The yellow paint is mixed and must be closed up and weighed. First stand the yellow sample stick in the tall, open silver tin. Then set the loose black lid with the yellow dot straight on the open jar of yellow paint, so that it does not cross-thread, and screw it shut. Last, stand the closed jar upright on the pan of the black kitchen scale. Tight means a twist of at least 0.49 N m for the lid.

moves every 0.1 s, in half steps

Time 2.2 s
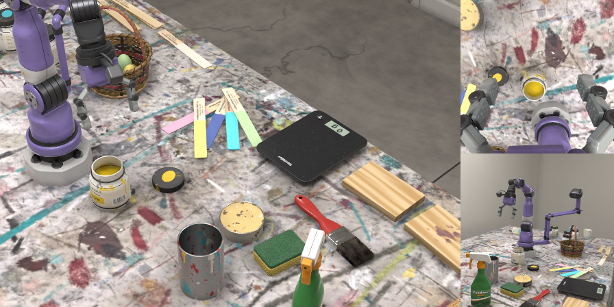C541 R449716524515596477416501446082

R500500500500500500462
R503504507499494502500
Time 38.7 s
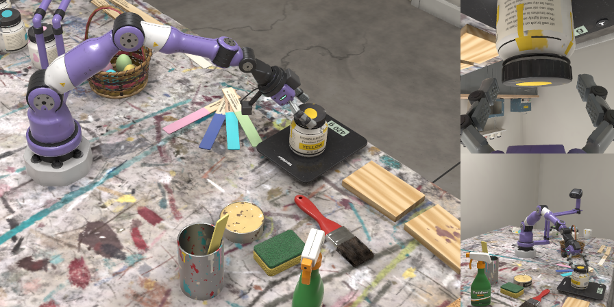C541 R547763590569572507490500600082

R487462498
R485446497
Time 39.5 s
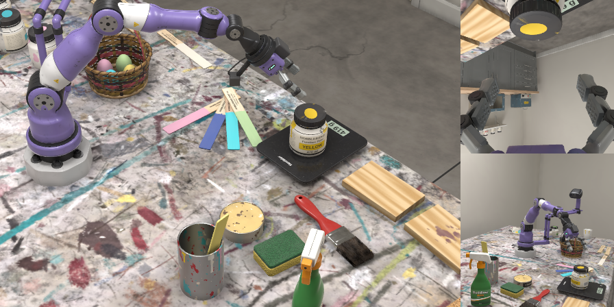C541 R541743589569572507490500600082

hold
hold
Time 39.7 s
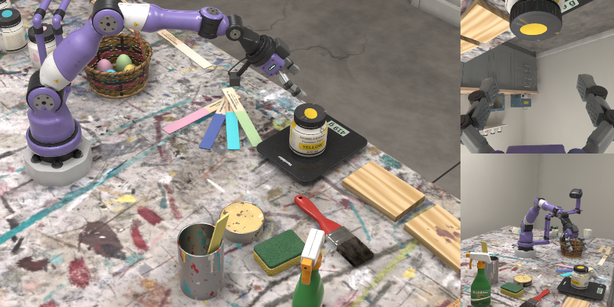C541 R541743589569572507490500600082

hold
hold
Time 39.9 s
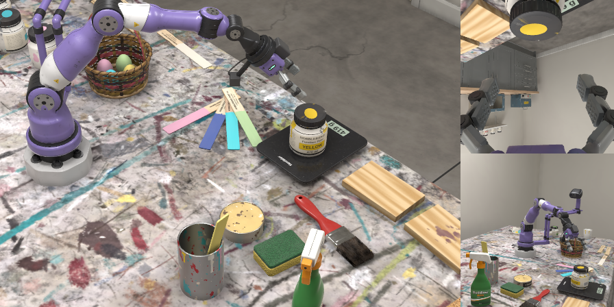C541 R541743589569572507490500600082

hold
hold
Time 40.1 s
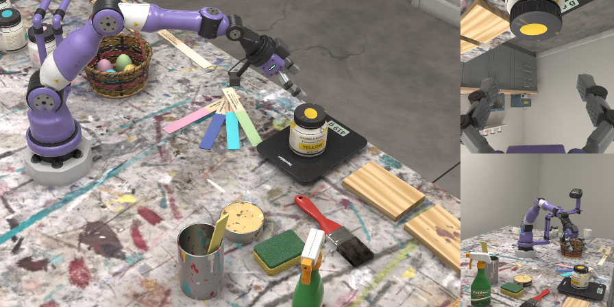C541 R541743589569572507490500600082

hold
hold
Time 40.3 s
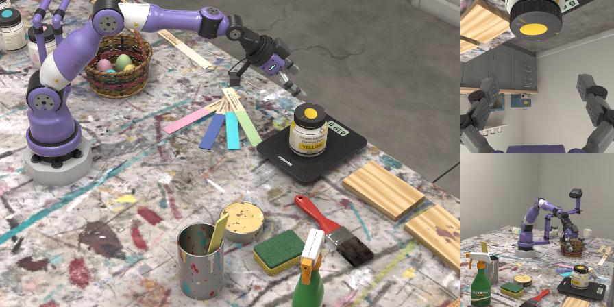C541 R541743589569572507490500600082

done
